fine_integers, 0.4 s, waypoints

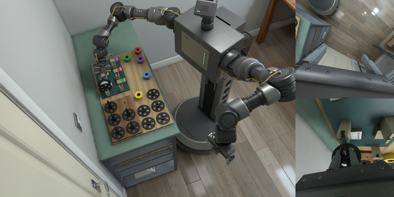R 583 -424 106, 39 40 -83, -91 31 -28, 26. L 438 490 366, 0 0 -100, 0 100 0, 110. Base. Camera 834 691 1500, -24 -48 -84, -79 60 -12
58277,-42401,10560,-15641,20176,1091,2574,43840,49017,36602,3,31416,-2,11000,0,0,0

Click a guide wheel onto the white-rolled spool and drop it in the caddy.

58117,-42455,8829,-15634,20163,1098,1446,43828,49062,36577,2,31416,-5,11000,15,0,7
